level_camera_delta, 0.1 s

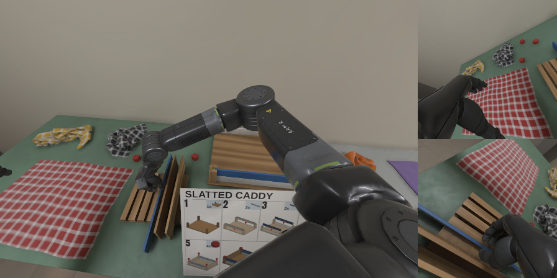R -194 543 281, 31 95 -2, -95 31 5, 15, tips 15 32 124, 21 61 125, 4 62 125, -12 63 122, -28 64 109. L -478 316 147, 0 100 0, 26 0 -97, 96, tips 15 12 123, 21 -106 124, 4 -106 125, -13 -107 122, -28 -104 102. Base. Head -25 45. Camera 630, 0 71 71, 100 0 0

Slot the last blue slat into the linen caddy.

R500506500500500500501t500500500i500500500m500499500r500500500l500500500 L500500500500500500500
